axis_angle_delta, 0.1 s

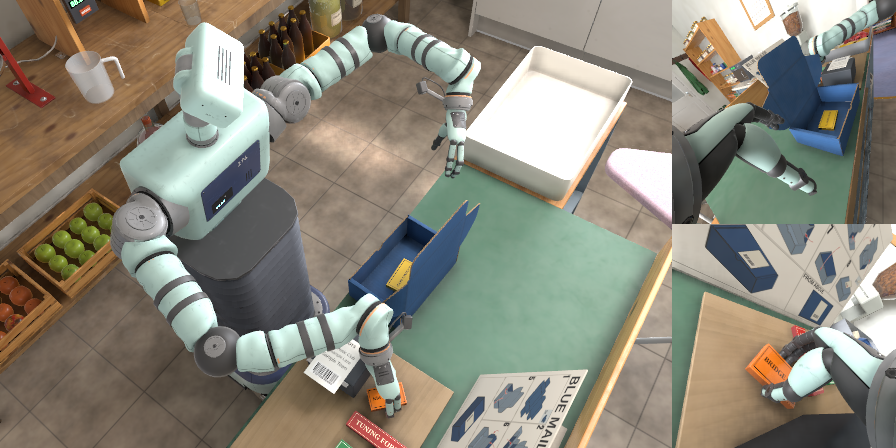R 651 -152 25, 1 -1 -100, 76 -65 2, 39, tips 13 10 105, 18 62 105, 3 62 105. L 474 328 194, -11 -35 -93, -77 62 -14, 81, tips 13 10 103, 18 -89 104, 4 -89 105. Base. Camera 842 -472 1175, -38 43 -82, 80 60 -6

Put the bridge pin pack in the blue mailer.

right position: 0.0 0.0 0.3; gripper: 2.5; thumb: 0.1 2.1 -0.4; index: 0.0 -1.4 -0.3; middle: 0.0 -0.9 -0.2
left position: 0.0 0.0 0.0; thumb: 0.0 0.0 0.0; index: 0.0 0.0 0.0; middle: 0.0 0.0 0.0
base: 0.0 0.0 0.0
